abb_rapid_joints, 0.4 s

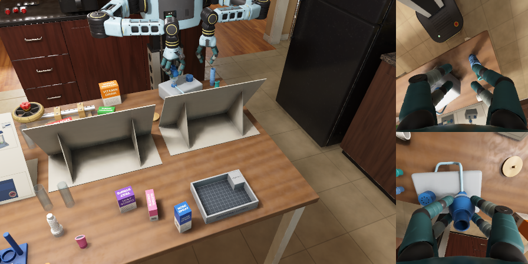R joints 87 46 -88 117 -93 90 -31, 413 -132 1017, 1 2 -100, 21 -98 -1, 28, tips 19 -22 131, 19 22 131, -19 23 131, -19 -23 131. L joints 85 38 -88 127 -94 91 148, 341 77 1011, 0 0 -100, 52 86 0, 34, tips 19 25 131, 19 -25 131, -19 -25 131, -19 25 130. Torso joints 758. Base. Camera 1576 -543 1731, -68 32 -66, 40 91 3
T_ROB_R: MoveAbsJ [86.7,45.8,-87.9,117.0,-92.8,89.7,-30.9], vmax, fine, tool0;
T_ROB_R: g_MoveTo 28.1;
T_ROB_R: Set_thumb [19.1,-22.2,130.6];
T_ROB_R: Set_index [18.6,22.1,130.9];
T_ROB_R: Set_middle [-18.6,23.4,130.7];
T_ROB_R: Set_ring [-18.6,-23.2,130.9];
T_ROB_L: MoveAbsJ [84.9,37.9,-88.2,127.0,-94.3,91.1,147.8], vmax, fine, tool0;
T_ROB_L: g_MoveTo 34.0;
T_ROB_L: Set_thumb [18.9,25.3,130.7];
T_ROB_L: Set_index [18.6,-25.0,130.5];
T_ROB_L: Set_middle [-18.6,-25.3,130.7];
T_ROB_L: Set_ring [-18.6,25.2,130.4];
Set_torso [758.4];
Set_base [0.0,0.0,0.0];

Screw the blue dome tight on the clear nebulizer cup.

T_ROB_R: MoveAbsJ [86.5,45.8,-87.2,117.2,-92.6,90.1,29.0], vmax, fine, tool0;
T_ROB_R: g_MoveTo 13.5;
T_ROB_R: Set_thumb [18.8,-14.9,128.7];
T_ROB_R: Set_index [18.6,10.1,127.3];
T_ROB_R: Set_middle [-18.6,10.9,127.1];
T_ROB_R: Set_ring [-18.6,-10.2,127.1];
T_ROB_L: MoveAbsJ [85.2,38.0,-87.8,127.1,-93.8,91.4,147.9], vmax, fine, tool0;
T_ROB_L: g_MoveTo 34.2;
T_ROB_L: Set_thumb [18.1,26.1,131.0];
T_ROB_L: Set_index [18.6,-25.1,130.4];
T_ROB_L: Set_middle [-18.6,-25.1,130.7];
T_ROB_L: Set_ring [-18.6,24.9,130.4];
Set_torso [755.1];
Set_base [0.0,0.1,0.0];
